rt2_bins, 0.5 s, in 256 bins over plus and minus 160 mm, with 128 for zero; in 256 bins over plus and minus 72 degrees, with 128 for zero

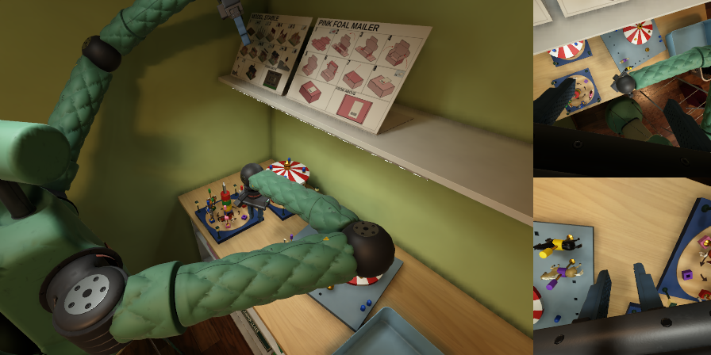R 649 -104 204, 0 0 -100, -25 97 0, 30. L 739 -31 832, 12 -33 -94, -71 -69 15, 110. Base. Camera 88 -685 968, 60 55 -58, 66 -75 -4

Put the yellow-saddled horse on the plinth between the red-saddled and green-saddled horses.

0 129 43 107 128 128 101 186 128 128 128 128 128 128 0 128 128 128
